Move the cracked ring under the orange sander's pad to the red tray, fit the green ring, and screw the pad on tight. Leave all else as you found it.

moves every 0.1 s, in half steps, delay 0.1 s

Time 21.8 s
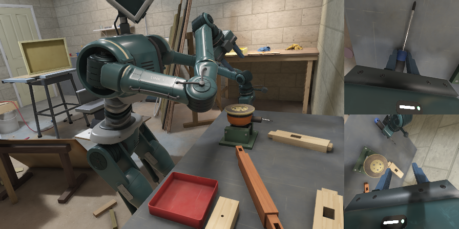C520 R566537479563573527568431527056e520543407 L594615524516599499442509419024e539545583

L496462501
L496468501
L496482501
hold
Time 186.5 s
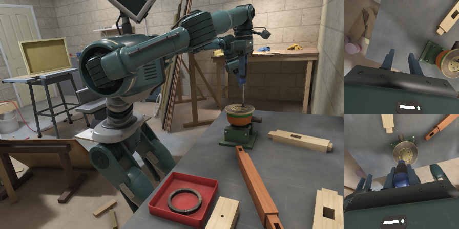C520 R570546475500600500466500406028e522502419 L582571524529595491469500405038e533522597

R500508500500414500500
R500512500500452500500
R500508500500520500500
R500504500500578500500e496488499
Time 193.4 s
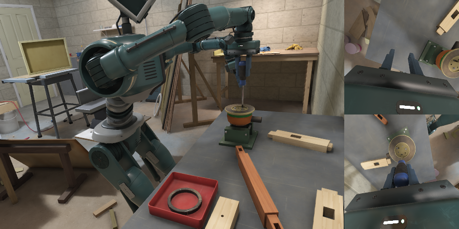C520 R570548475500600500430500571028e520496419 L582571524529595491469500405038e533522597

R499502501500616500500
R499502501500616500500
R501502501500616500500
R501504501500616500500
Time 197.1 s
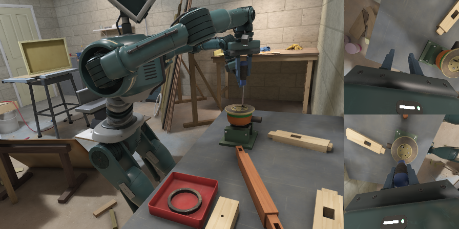C520 R570548475500600500401500512028e521499419 L582571524529595491469500405038e533522597

R499502501500616500500
R500502500500616500500
R500502500500616500500
R499502501500618500500e492480503
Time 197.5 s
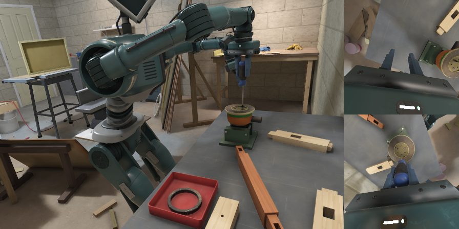C520 R570548475500600500451500587028e520495419 L582571524529595491469500405038e533522597

R499502501500618500500
R499502501500620500500
R501504501500618500500
R501504501500620500500
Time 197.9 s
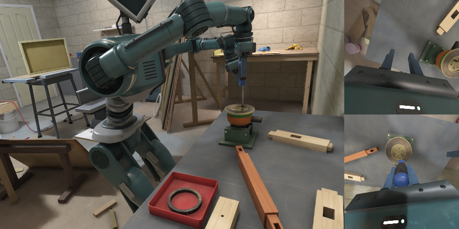C520 R570548475500600500531500595028e519491420 L582571524529595491469500405038e533522597

R501504501500614500500
R501504501500576500500
R500504500500534500500
hold
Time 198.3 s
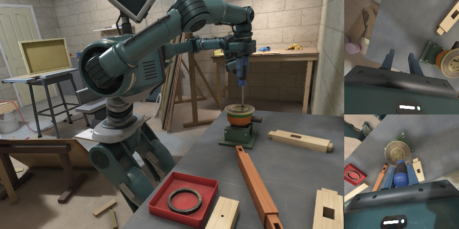C520 R570548475500600500579500561028e518489422 L582571524529595491469500405038e533522597

hold
hold
hold
hold
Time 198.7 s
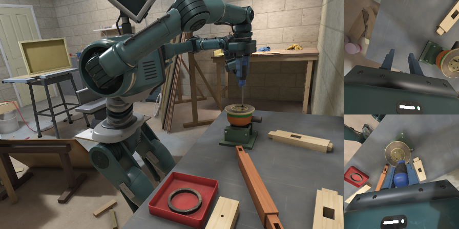C520 R570548475500600500581500559028e518489422 L582571524529595491469500405038e533522597

hold
hold
hold
R500502500500498500500
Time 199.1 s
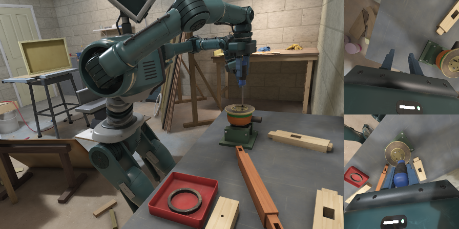C520 R570548475500600500581500559028e518489422 L582571524529595491469500405038e533522597

R501502499500494500500
R501496499
R501488499500490500500
R500488500500456500500
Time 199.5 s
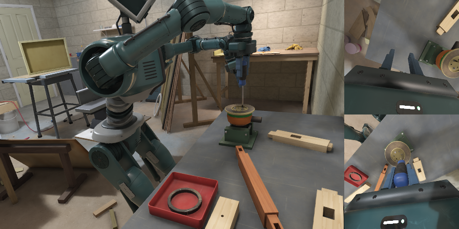C520 R570548475500600500580500560028e518489421 L582571524529595491469500405038e533522597

R500494500500418500500
R500500500500398500500e504512496
R501500499500396500500
R500498500500396500500
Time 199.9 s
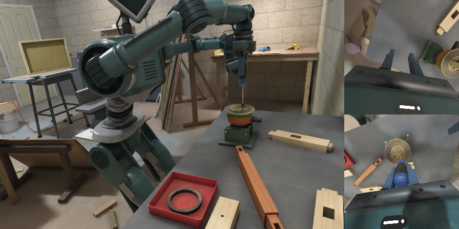C520 R570547475500600500543500590028e518491421 L582571524529595491469500405038e533522597

R501498499500396500500
R501500499500396500500
R501500499500394500500
R500500500500396500500
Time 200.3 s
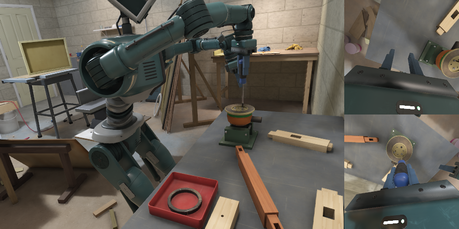C520 R570546475500600500461500592028e520495420 L582571524529595491469500405038e533522597

R500500500501396499500
R500500500501394499500
R501500499500394500500
R501500501499396499500
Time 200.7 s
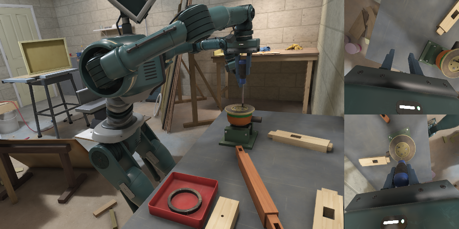C520 R570546475500600501408500540028e521498419 L582571524529595491469500405038e533522597

R501500501499396499500
R500500500500394500500e503506500
R500504500500400500500
R500512500500422500500
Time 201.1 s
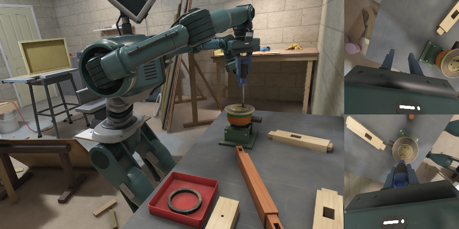C520 R570546475500600500403500476028e522500419 L582571524529595491469500405038e533522597

R500518500500446500500
R500514500500472500500
hold
hold
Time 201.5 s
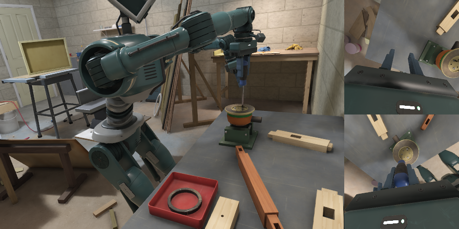C520 R570548475500600500422500438028e522502418 L582571524529595491469501405038e533522597

hold
hold
hold
hold
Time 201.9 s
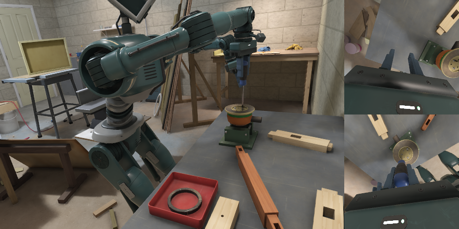C520 R570548475500600500422500437028e522502418 L582571524529595491469501405038e533522597

hold
hold
hold
R501510501500544500500
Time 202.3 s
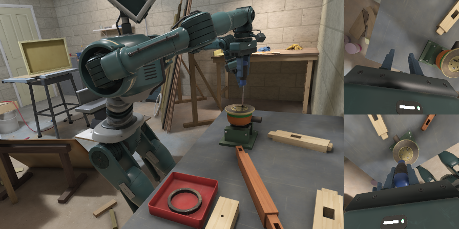C520 R570548475500600500422500437028e522502418 L582571524529595491469500405038e533522597

R500510500500588500500
R500510500501612501500
R501510499501616501500
R501510499501592501500
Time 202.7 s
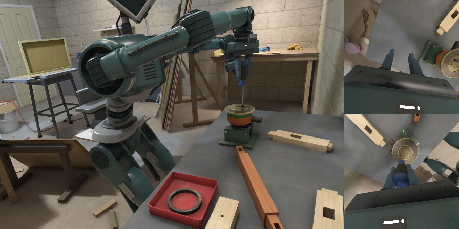C520 R570548475501600500403500478028e522500418 L582571524529595491469500405038e533522597

R500510500500566500500
R500510500500552500500
R503510500501548501500
R503510500501546501500
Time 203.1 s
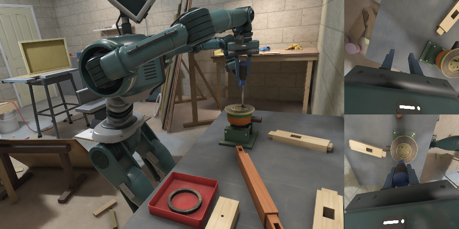C520 R570548475500600500403500524028e521499418 L582571524529595491469500405038e533522597

R501510499500546500500
R500510500500548500500
R501510499500548500500
R501510499499548501500e497492503
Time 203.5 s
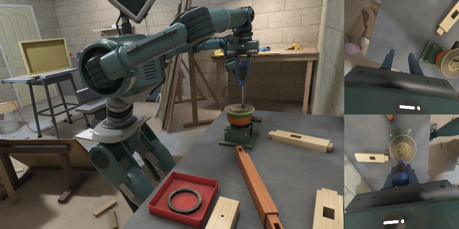C520 R570548475500600500412500548027e521498418 L582571524529595491469500405038e533522597

R501510499499548501500e497492503
R501510499499550501500e499494504
R501510499500550500500
R501510499500550500500
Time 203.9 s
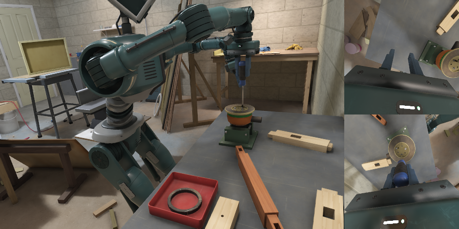C520 R570548475500600500428500569027e521497419 L582571524529595491469500405038e533522597

R501510499500550500500
R501510499499550501500
R501510499499550501500
R501510499501550501500
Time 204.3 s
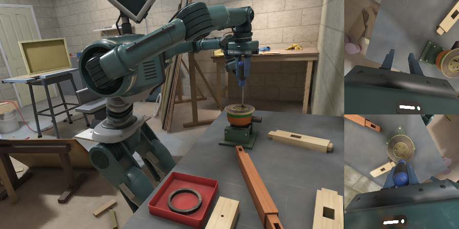C520 R570548475501600500451500587028e520495419 L582571524529595491469500405038e533522597

R501510499501550501500
R500500500500498500500
hold
hold
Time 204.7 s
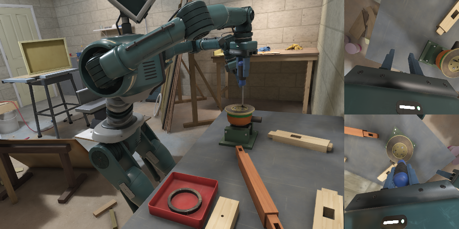C520 R570548475500600500462500593028e520495419 L582571524529595491469500405038e533522597

hold
hold
hold
hold
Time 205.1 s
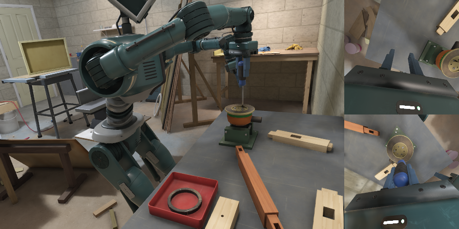C520 R570548475501600500459500591028e520495419 L582571524529595491469500405038e533522597

hold
hold
hold
hold
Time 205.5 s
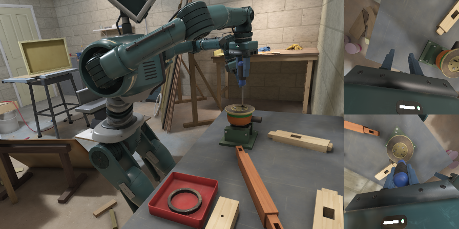C520 R570548475501600500459500591028e520495419 L582571524529595491469500405038e533522597

hold
hold
hold
hold
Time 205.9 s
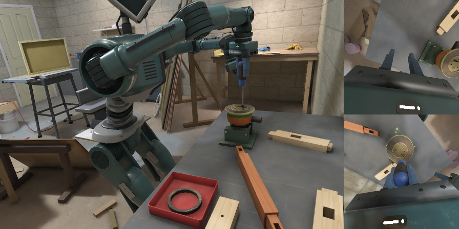C520 R570548475501600500459500591028e520495419 L582571524529595491469500405038e533522597

hold
R501488499
R501480499
R500482497499498501500
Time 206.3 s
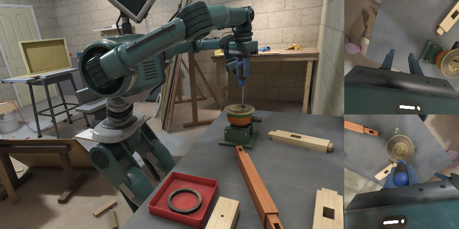C520 R570547475500600500459500591028e520494419 L582571524529595491469500405038e533522597

hold
R500498500500500500500
hold
hold
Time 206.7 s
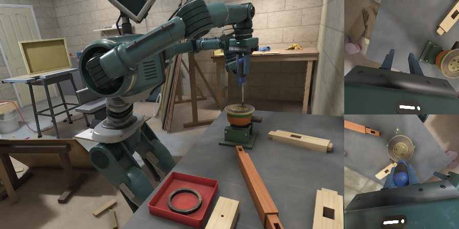C520 R570545475500600500458500591028e520494419 L582571524529595491469500405038e533522597

R494482494500498500500 L497500492499492501476
R486468486500492500500 L496502482497482503500
R466472466500482500500 L493502470497472503500
R445488448500472500500 L491502463496466504500
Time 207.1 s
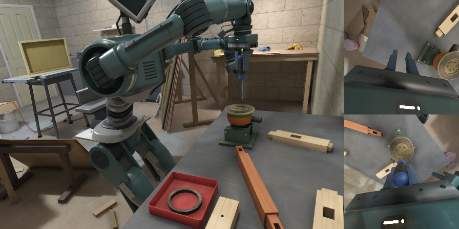C520 R566541472500600500453500588028e518492415 L581571521528596493480499402014e536522594

R435496435500466500500 L490500459496462504500
R432498435500464503500 L490500459496462504500
R433498436500464503500 L489502460494462506500
R433498436499464501500 L489502460494462506500
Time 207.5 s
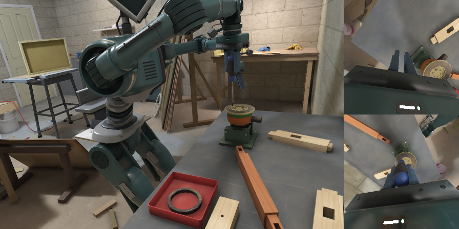C520 R553540458500600500432500574028e511491397 L579572512526597497507495400014e543522586

R432498435500464500500 L489502460494462506500
R433498436500464500500 L489502460497462506500
R438498441500466503500e450504436 L489502460497462506500e527494456
R443498446500470503500e453506445 L490502459494462506500
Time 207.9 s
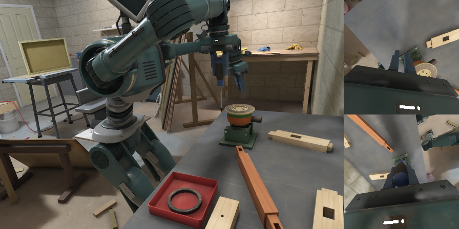C520 R541540447501600500418501557028e504492385 L577572505522598501531494405014e548522580

R457498460499478501500 L490502459494462506500
R472498475500478500500 L489502460494462506500
R487498487500446500500 L489502460496462504500
R496500496500408500500 L489502460496462504500
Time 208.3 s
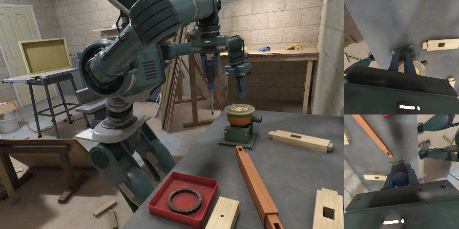C520 R532539440500600500408500540028e496493376 L575572497518598503556493417014e553522571

R500500500499388501500e513524499 L489502458494462506500
R500500500499386501500 L490502459494462506500
R501500501500386500500 L487502459494462506500
R500500500500384500500e510522499 L487502459496462504500
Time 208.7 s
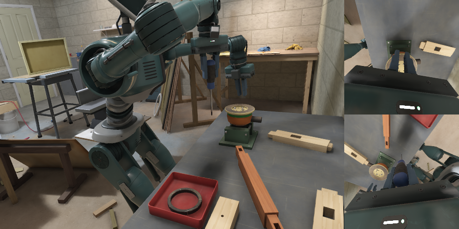C520 R532539439500600500407500463028e498498375 L572573488512599504577493436014e556523562

R500500500500384500500 L489502458496462504500
R500500500500392500500e499498499 L490502459494462506500
R500500500500430500500 L490502459494462506500
R500498500500472500500 L489502460494462506500
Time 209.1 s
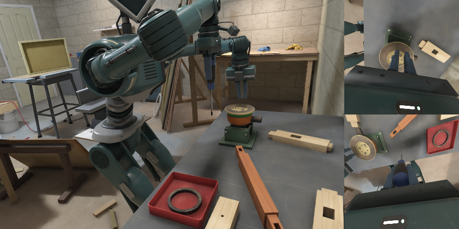C520 R532539439500600500460500408028e499502375 L570573480507600504592495460014e558524553

L489502458496462504500e506498463
L489504458497462506500
L490508462497464506500
L491514469496468504500
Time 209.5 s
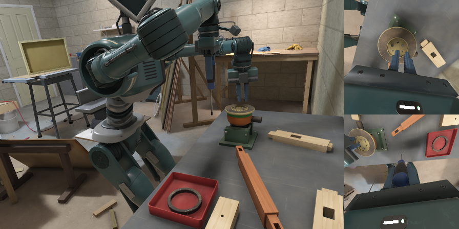C520 R532539439500600500465500406028e499501375 L567574471502600503599498487014e559524545

L494522483494476503500
L497524492497484503500
L499518499499492501500
L500510500
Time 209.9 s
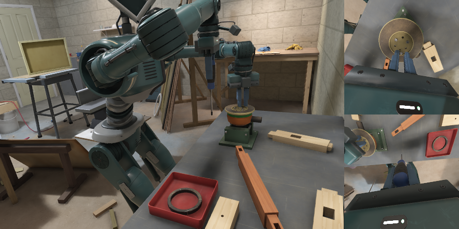C520 R532539439500600500465500406028e499501375 L566578468499600501600501503014e559527542

hold
L500500500
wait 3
L500502500
L499506499499500499500
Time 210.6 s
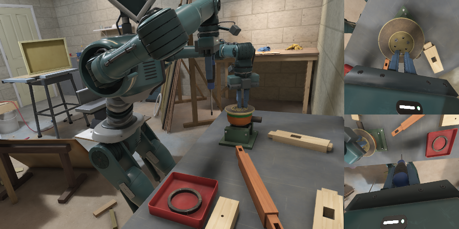C520 R532539439500600500465500406028e499501375 L566579468499600501600501503014e559528542

L499508499
L500506500
L500504500
L500506500
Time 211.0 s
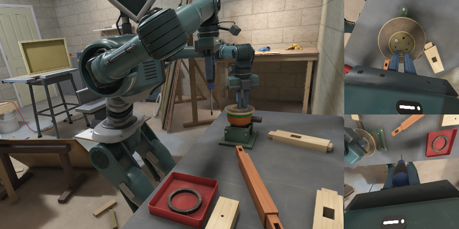C520 R532539439500600500465500406028e499501375 L566580468500600500600500503014e559528543

L500506500
L500506500
hold
L500502500
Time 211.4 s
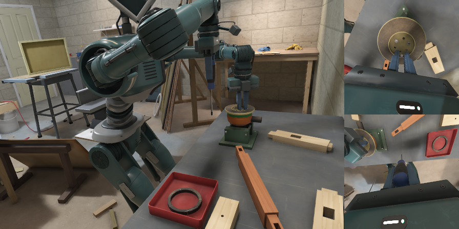C520 R532539439500600500465500406028e499501375 L566581467500600500600500503014e559529543

hold
hold
L500500500500500500495
hold
L500500500500500500496
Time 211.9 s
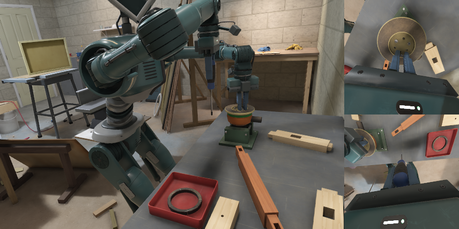C520 R532539439500600500465500406028e499501375 L566581468500600500600500503008e559529543

L499500499500500500497
hold
hold
hold
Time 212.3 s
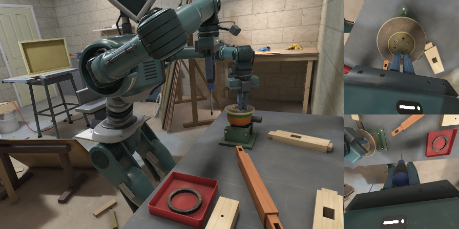C520 R532539439500600500465500406028e499501375 L566581467500600500600500503008e559529542

hold
hold
L500498500
hold
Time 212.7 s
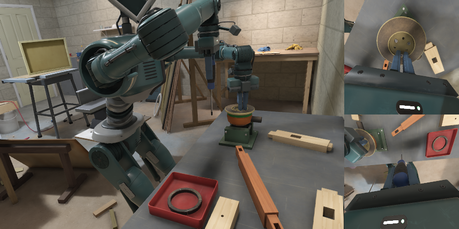C520 R532539439500600500465500406028e499501375 L566581467500600500600500503008e559529542

L500496500
hold
L499494499
hold
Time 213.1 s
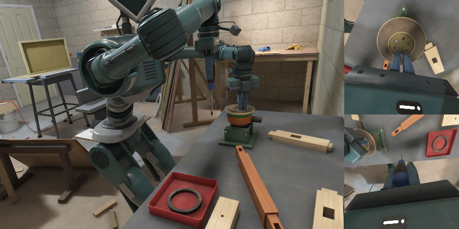C520 R532539439500600500465500406028e499501375 L566581468500600500600500503008e559529542

L499494499
L500492500
hold
L500492500
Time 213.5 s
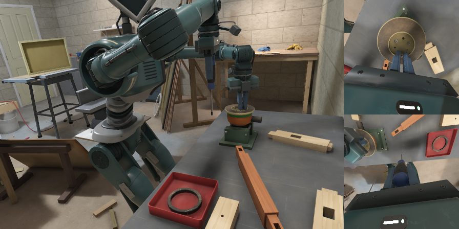C520 R532539439500600500465500406028e499501375 L566581468500600500600500503008e559529542

hold
L499492499
L500490500
hold
L500490500
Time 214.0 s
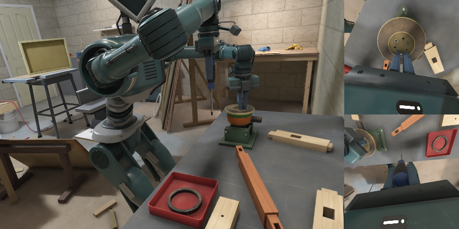C520 R533539439500600500465500406028e499501375 L566580468500600500600500503008e559529542

hold
L500500500
hold
hold
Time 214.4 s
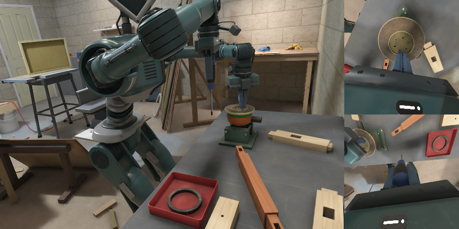C520 R532539439500600500465500406028e499501375 L566579467500600500600500503001e559528542

L500500500
hold
hold
hold
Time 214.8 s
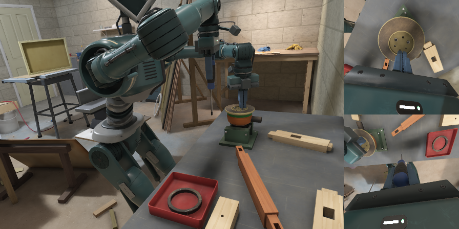C520 R532539439500600500465500406028e499501375 L566579467500600500600500503001e559528542

hold
hold
hold
hold
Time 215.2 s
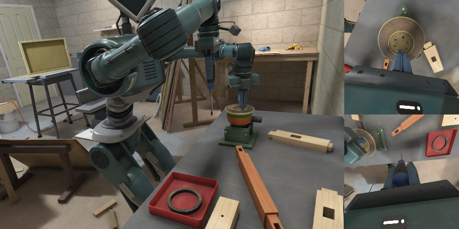C520 R532539439500600500465500406028e499501375 L566579467500600500600500503001e559528542

hold
hold
hold
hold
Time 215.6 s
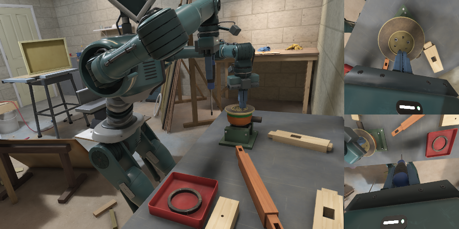C520 R532539439500600500465500406028e499501375 L566579467500600500600500503001e559528542

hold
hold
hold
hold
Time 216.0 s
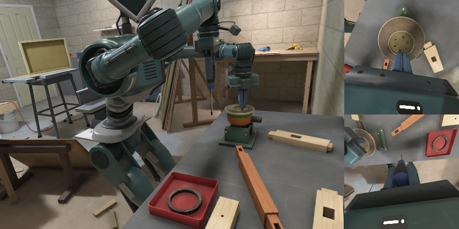C520 R532539439500600500465500406028e499501375 L566579467500600500600500503001e559528542

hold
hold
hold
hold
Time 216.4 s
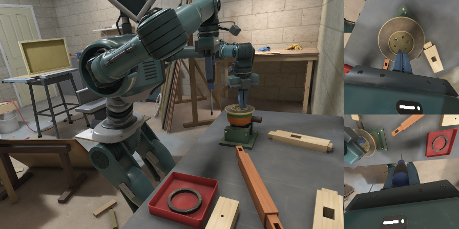C520 R532539439500600500465500406028e499501375 L566579467500600500600500503001e559528542

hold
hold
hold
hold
